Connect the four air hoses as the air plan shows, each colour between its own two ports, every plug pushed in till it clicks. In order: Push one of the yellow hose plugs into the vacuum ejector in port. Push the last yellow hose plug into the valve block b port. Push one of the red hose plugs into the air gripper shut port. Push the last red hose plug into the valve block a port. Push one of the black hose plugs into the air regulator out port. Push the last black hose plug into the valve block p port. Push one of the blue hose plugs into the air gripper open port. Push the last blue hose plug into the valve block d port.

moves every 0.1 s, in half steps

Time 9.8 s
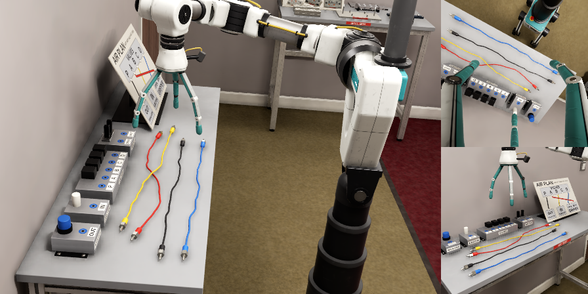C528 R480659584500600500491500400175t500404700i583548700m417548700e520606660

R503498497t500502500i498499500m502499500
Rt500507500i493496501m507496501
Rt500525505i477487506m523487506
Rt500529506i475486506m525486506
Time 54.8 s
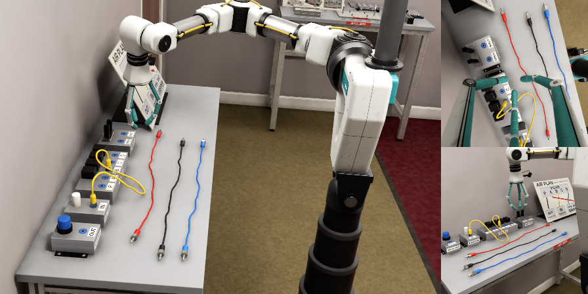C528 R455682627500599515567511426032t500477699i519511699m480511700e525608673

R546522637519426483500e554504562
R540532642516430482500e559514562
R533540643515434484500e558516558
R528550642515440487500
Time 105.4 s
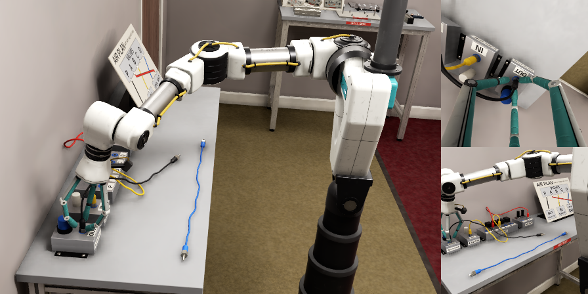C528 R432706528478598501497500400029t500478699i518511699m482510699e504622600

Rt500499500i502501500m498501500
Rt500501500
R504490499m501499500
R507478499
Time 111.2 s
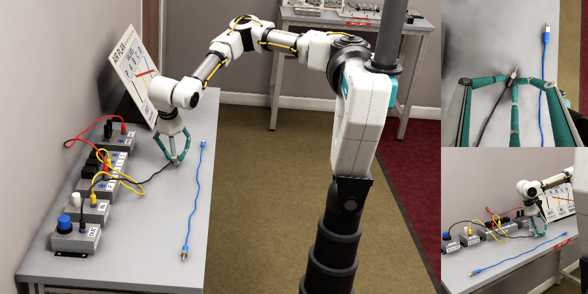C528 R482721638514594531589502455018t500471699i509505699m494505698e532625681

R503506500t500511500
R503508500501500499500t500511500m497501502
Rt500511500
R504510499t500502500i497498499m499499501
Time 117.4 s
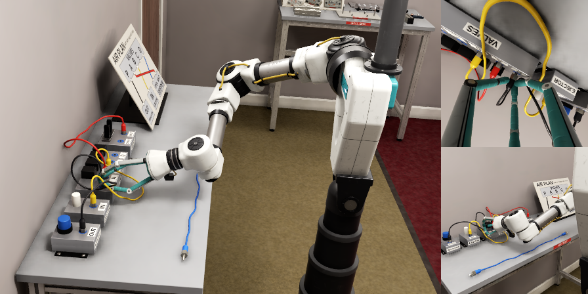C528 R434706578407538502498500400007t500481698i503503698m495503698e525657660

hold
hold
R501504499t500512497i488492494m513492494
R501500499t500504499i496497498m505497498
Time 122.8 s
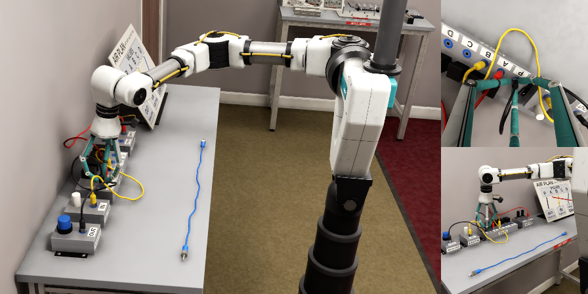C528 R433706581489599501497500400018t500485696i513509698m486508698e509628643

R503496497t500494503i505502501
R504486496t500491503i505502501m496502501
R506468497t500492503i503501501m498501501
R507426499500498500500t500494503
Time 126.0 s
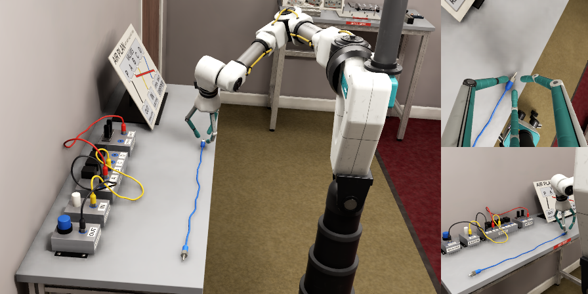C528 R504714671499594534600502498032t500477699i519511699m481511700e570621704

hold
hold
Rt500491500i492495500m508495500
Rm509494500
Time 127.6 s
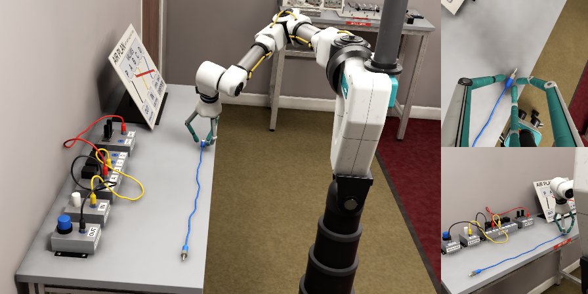C528 R505718669500594534600502496022t500469699i510505699m491505700e569623704

R503522497
R503510497
Rm496501501
Rm493503503
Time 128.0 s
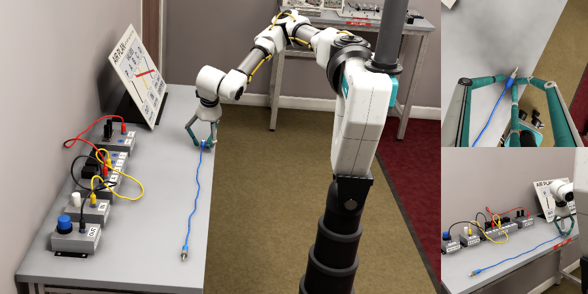C528 R505721668500594534600502495020t500469699i510505699m494504698e568624703

Rm489504504
R501502499m488504504
Rt500503500i499500500m497501502
R501504499t500508500
R501506499t500512500
R501508499t500512500
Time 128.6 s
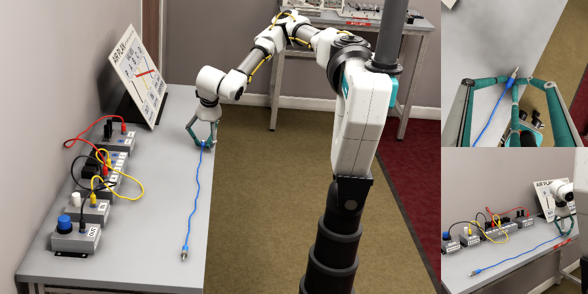C528 R505721668500594534600502495014t500476699i509505699m495505698e568624703

R503510500t500512500
Rt500502499i496497499m500498500
Rt500507497i488492495m508492497
Rt500513494i481488491m515487492
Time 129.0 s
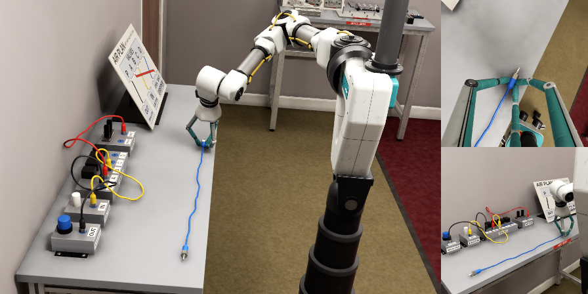C528 R505721668499594535600503495009t500480699i506504699m496505697e568624703

R507506499t500515495i482489491m515489493
R507500499m515489493
R507492499t500515496
R506480497
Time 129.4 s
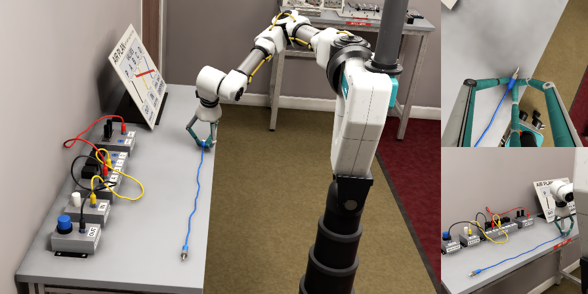C528 R505721669499594534600502495007t500481698i505503698m497504697e569624703

R502462496499504501500
R493424493487520512500t500509498i489493495m510493496
R482392489476538524500
R458380481464552535500m509493496
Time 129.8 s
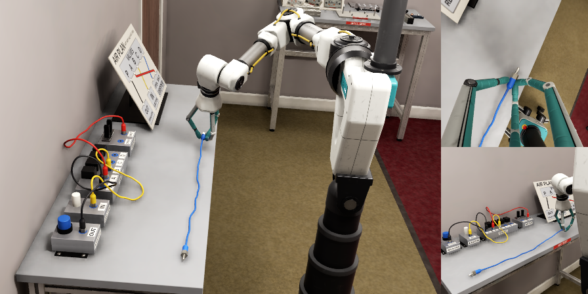C528 R504711668497596529599508486008t500480699i505503698m497504698e574621705

R435390473461558541500t500510497
R407410463460562542500
R387428456460562542500
R373446453458562543500
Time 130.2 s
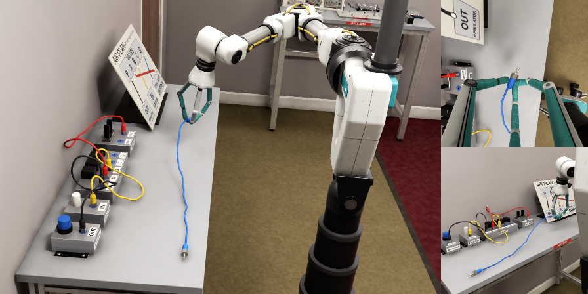C528 R488695661480597510583522449008t500480698i505503698m496504698e578618706

R368462452458562543500e472500493
R368476455458562543500t500512497i487492494m512491495e468502491
R369488457460562545500t500513496i485491493m514490493
R377502460460562545500t500515495i483490492m516489492
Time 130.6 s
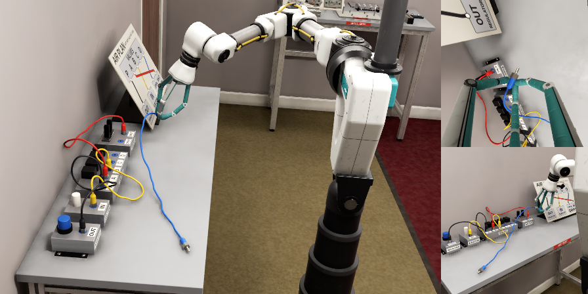C528 R464689653458591499552523417007t500481698i505503698m497504698e571618704

R387514465458562546500
R400524470458562546500m515489492
R412532474460560545500t500514496
R425538479468548537500
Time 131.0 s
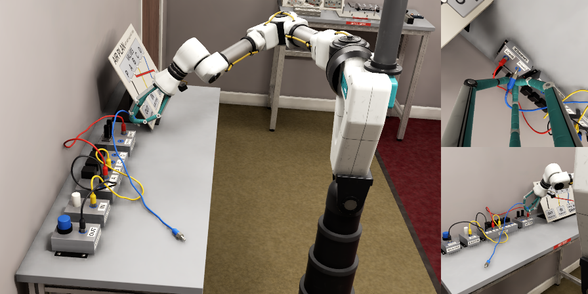C528 R444692648435576499513509401007t500481698i505503698m497504697e564626702

R437542484477532526500
R457538488489516515500
R473530494t500512497i486491494m512491495
R489518497t500509498i489493495m509493496
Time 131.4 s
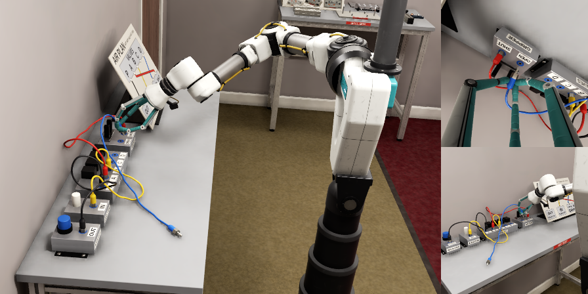C528 R434698646427569502498500400007t500481698i505503698m497504697e559633699

R496508498
hold
hold
hold
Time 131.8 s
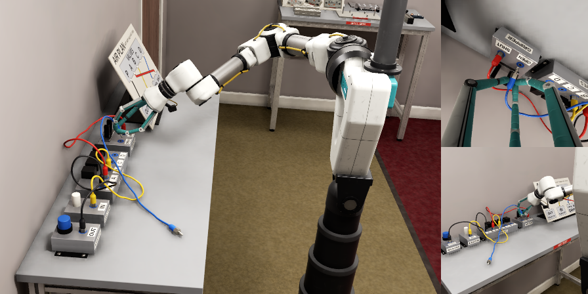C528 R433700647427568502498500400008t500480699i506503698m497504698e558634698

hold
hold
R503504497494506500500
R504510499490510501500
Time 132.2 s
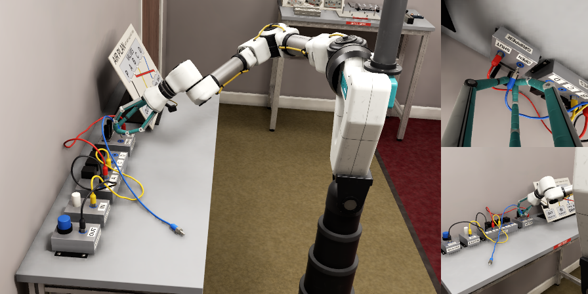C528 R433700647427568502497499400008t500480699i506503698m497504698e558634698

R501514499
R497512500
R494508497499502501500
R492506497
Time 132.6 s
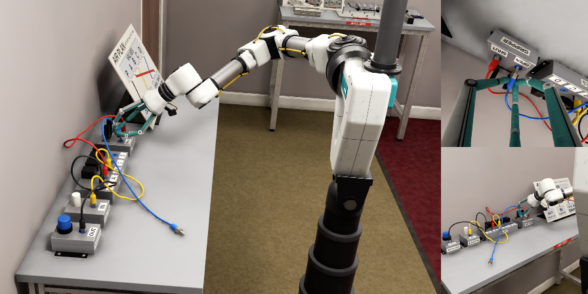C528 R433702647427568502493496400008t500480699i506503698m497504698e558636698

R492504497
R493504498
R503502497499500511500
R514502498500500524500
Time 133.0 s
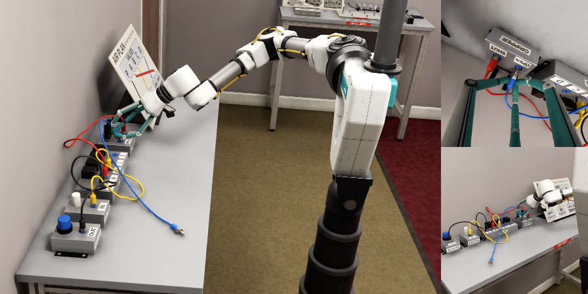C528 R431703647426567502493495400008t500480699i506503698m497504698e558637697

R523504498501500537500
R528506499502500544500t500511497i487493494m510492495
R527510497502500544500t500513496i485491493m512491494
R526510496502500541500t500514496i483490492m514490493e542544502
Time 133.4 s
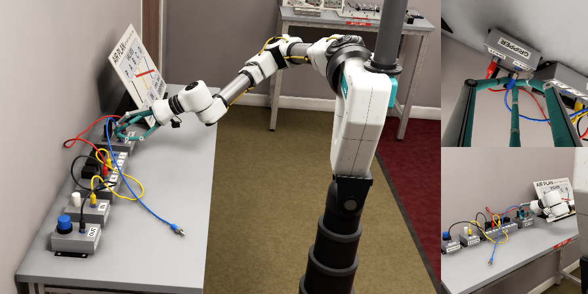C528 R434703647413549503493495400007t500481699i505504698m497504698e566645699

R520508495501498528500t500515495m515489492
hold
Ri483490492
R501502499499500501500
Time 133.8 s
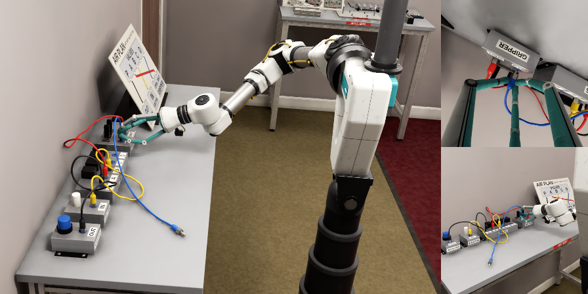C528 R436703646407537503495495400007t500481698i505503698m497504697e569648699

hold
hold
hold
hold
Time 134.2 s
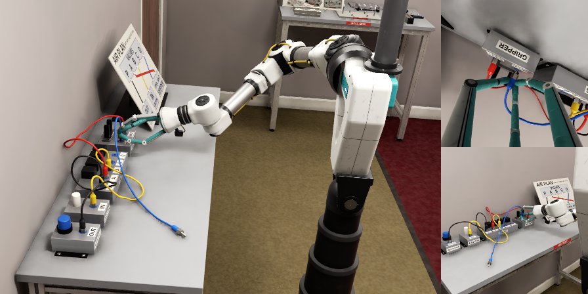C528 R436703647407537503495494400007t500481698i505504698m497504698e569648699

R500504497500500497500
R500508497
R500512497499500496500
R503516497t500514496
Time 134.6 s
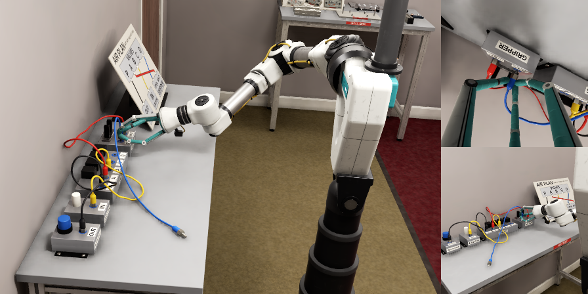C528 R436704647407538503495494400007t500481698i504504698m496504698e569649698

Rm516489492
R503508497
hold
hold
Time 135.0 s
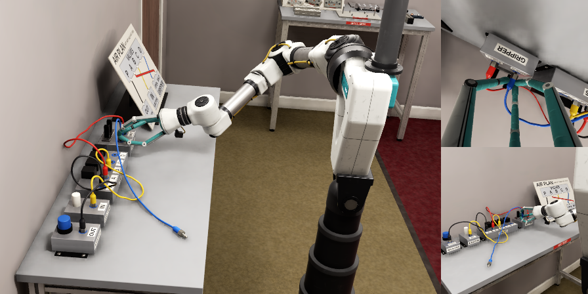C528 R436705647408538503495494400007t500481698i504504698m496504698e569649698

hold
hold
R502504496t500511497i488492494m512492494
R501500499t500504499i496497498m504497498
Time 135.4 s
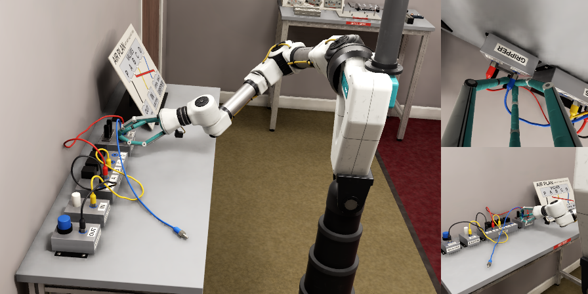C528 R436705647408538503495494400007t500481698i504504698m496504698e569649698

R500490500501500489500t500499500i501500500m499500500
R497482503500500476500t500499500i501501500m499500500
R494474505501498459500t500498500i502500500m499500500
R493474507500498446500t500498500i502500500m498501500
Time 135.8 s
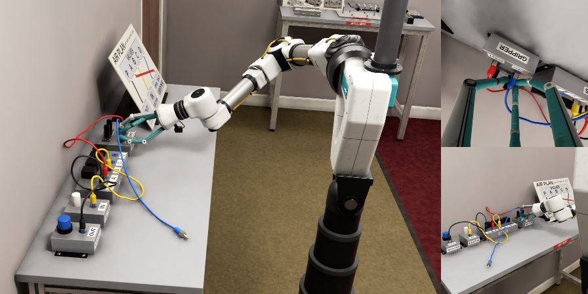C528 R435704647413548502494495400012t500479699i507506699m495506698e567644699

R493478507502498436500t500497500i502501500m496501500
R491484505502496431500t500499500i501500499
R491488502502496428500t500501500m497500500
R490492501501496424500t500503500i500496499
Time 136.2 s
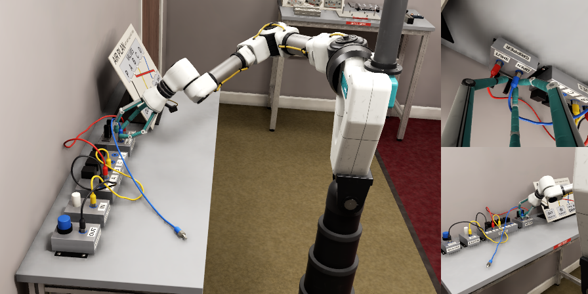C528 R435703649436577501495497400020t500477699i510511699m491507698e556632697

R489494499500496422500t500504500i500494499
R489496497501496426500i500493498m500499499e385446424
R490496495500496438500i500492498e396460421
R493496495501498450500t500501500
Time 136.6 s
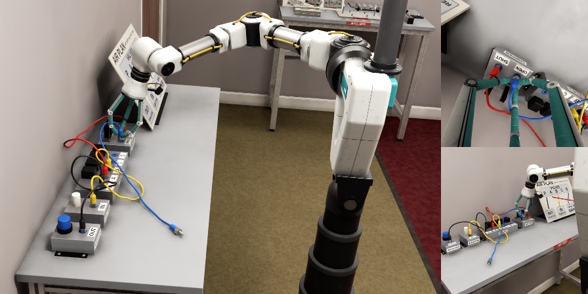C528 R435704649473596500497499400017t500481699i511508698m490507698e538622686

R496498496500500465500i498494499m501499500
R499498496501500480500m502499500
R500498497502500490500i497497500m503499500
Ri497499500
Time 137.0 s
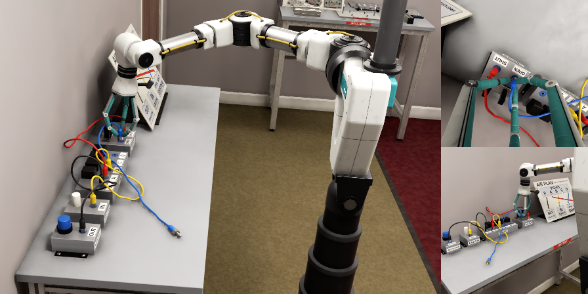C528 R435705648489599500497499400015t500482699i511503698m489507698e530620679

Rm503499499
Ri497500499
Rm504499499
Rt500499501i500502501m499500501
Rt500504501i502502501m497500501
R503500500t500509501i502502501
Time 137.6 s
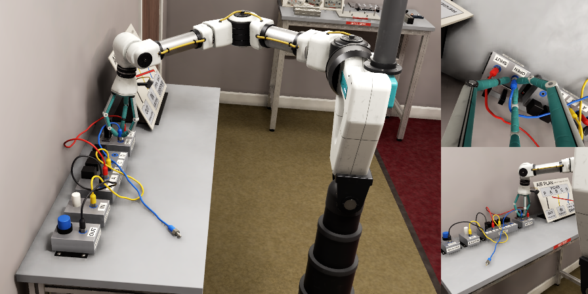C528 R435705649489599500497500400016t500482699i511506699m489508699e529620678

Rt500504498i493497498m507495498
Rt500512494i480489492m520487492
Rt500517492i472484488m528483488
R501498499t500518493m527484487
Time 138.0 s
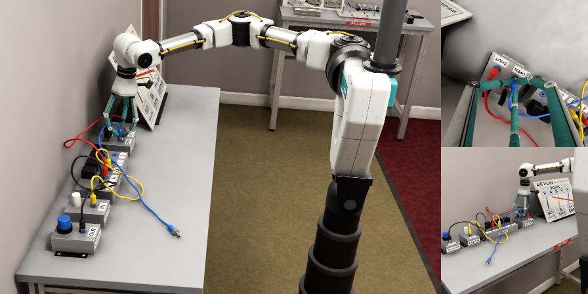C528 R435705649489599500497500400009t500488697i509504698m490506699e530621679

R501508499i473486488
R501524499t500520492i470484485m530482485
R503536500t500523491i467482483m534480483
R503548500t500524490i465481481m536479481
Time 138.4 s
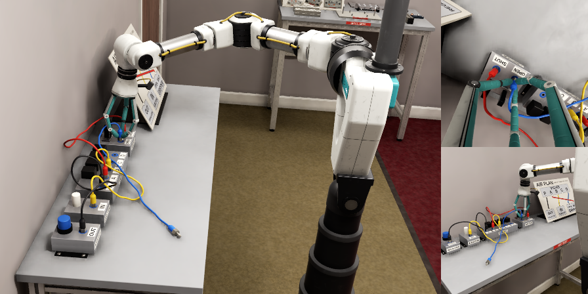C528 R435706648489599500497500400008t500489697i509504698m490506699e529621678

R501550501
R499546501t500524490
hold
hold
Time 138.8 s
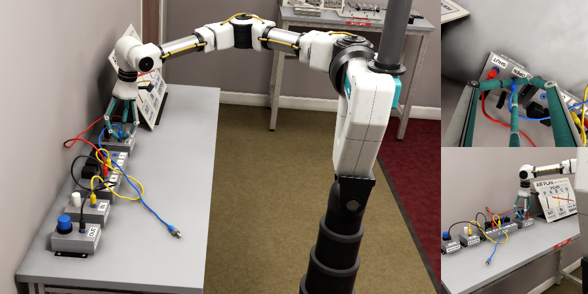C528 R435707648488599500497500400008t500489697i509503697m491506698e529623678

R500528503
R501508501
R501498501
R501494501
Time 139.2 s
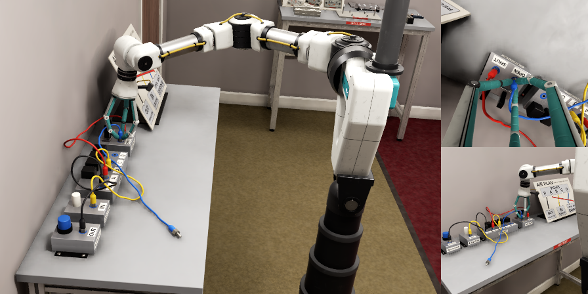C528 R435707648489599500497500400008t500489697i509504698m491506699e529623678

R503492500
hold
hold
hold
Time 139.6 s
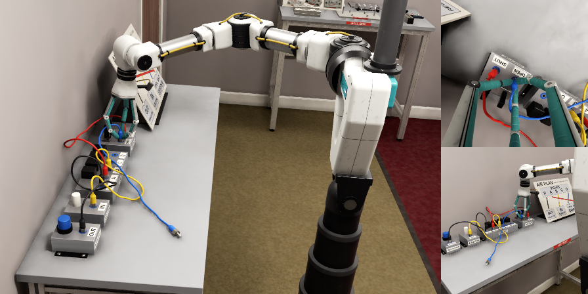C528 R435707649490599500497500400008t500489697i509504698m491507699e529622678

Rt500519493i470485486m529482485
Rt500505498i488495495m511492494
Rt500492502i506505501m494502500
Rt500489502i510508501m489505500
Rt500488503i511508501m488505501
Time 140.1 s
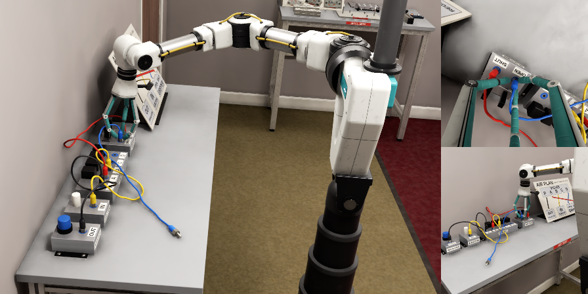C528 R435706649489599500497500400025t500480699i517510699m485510699e530622679

Rt500495501i506504501m489504501
Rm492503501
Ri499499500
R503488497e500490500
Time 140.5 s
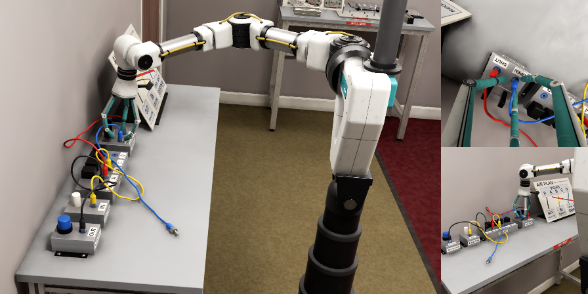C528 R435706649489599500497500400034t500477699i520512700m478513699e530622679

R503472497
R506432497500502500500m498500501
R509386498500504497500
R517354492497514494500m499499500
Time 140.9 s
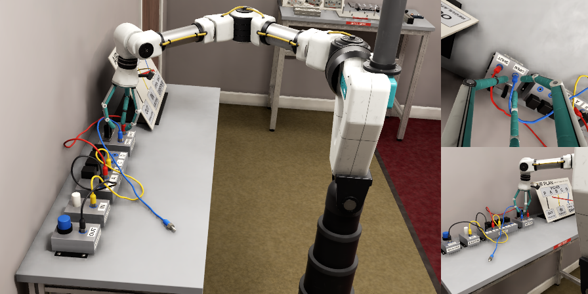C528 R436694649490599500496500400035t500477699i520511700m477513700e530617680

R530340486494526487500m500499500e500432497
R554362464490542480500m502499500e503438494
R578392437487554474500m503499500e500446494
R592436405489558473500
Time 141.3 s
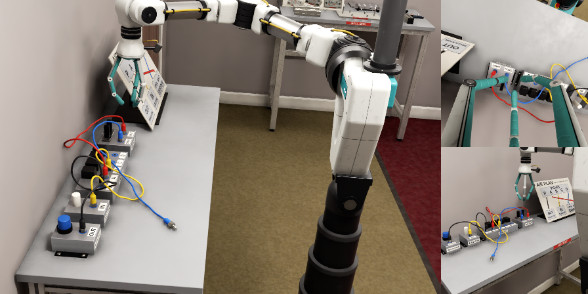C528 R446672642500600495471496404033t500477699i519511700m479511700e531607679

R595468384489554473500
R590498370488548475500
R582516361488542478500e486506488
R574530355491538481500e480510481
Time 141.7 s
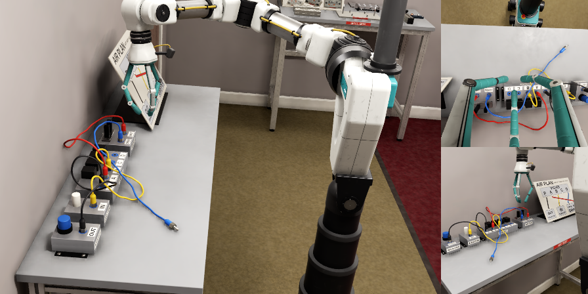C528 R461672620511599488444496417033t500477699i519511700m480511700e531605679

R565536352491534484500e473510473
R560542351492530485500e466516466
R554546351494526487500e462520459
R550552352492524488500e458524454
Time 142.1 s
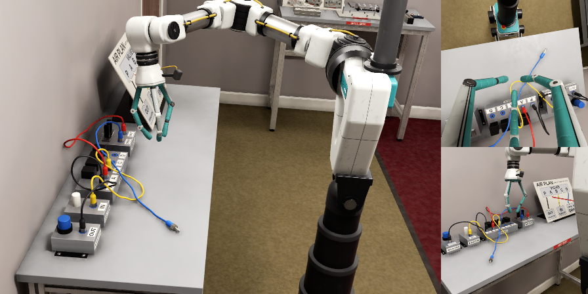C528 R471679594516597482430498428033t500477699i519511700m480511700e525606673

R546556351493522490500
R540564353493520490500
R535566354495518491500
R532580360496516493500
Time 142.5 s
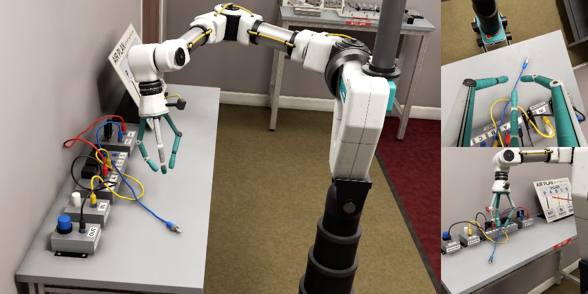C528 R478690568520595477422501437033t500477699i519511700m480511700e517612662

R528590367495516494500e459550422
R521596389496512496500
R516594413496510498500
R511588444
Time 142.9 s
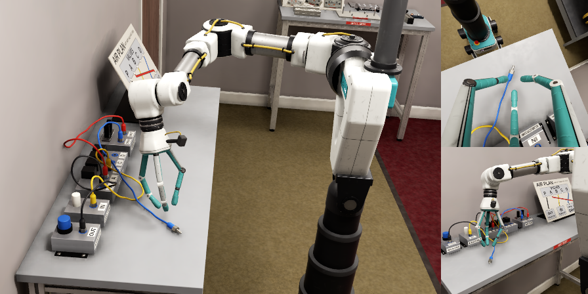C528 R481707550521594474418502443033t500477699i520511700m480511700e510620649

R506570468
R504546486
hold
R502506496
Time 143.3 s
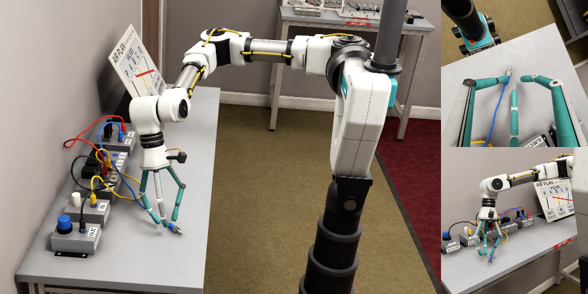C528 R481714547520594473418502443033t500477699i520511700m480511700e509626646

hold
hold
hold
Rt500496500i498499500m501500500
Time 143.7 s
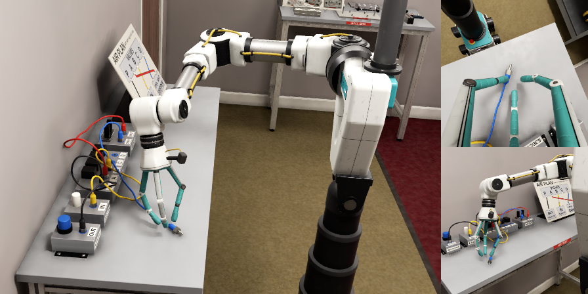C528 R481715547520594473418501443033t500477699i519511700m480511700e509626646

Rt500492500i491495500m510495500
R501498499i491495500
Ri493496500
Rm503498499
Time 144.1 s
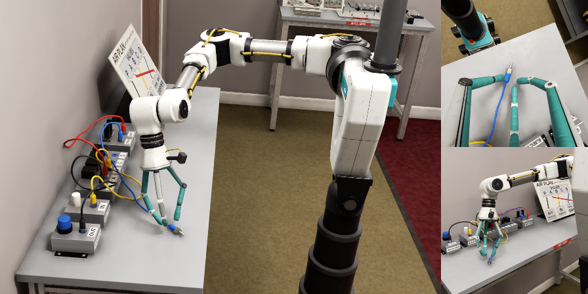C528 R481715547520594473418501443024t500469699i511506700m489506700e509626646

hold
hold
hold
hold
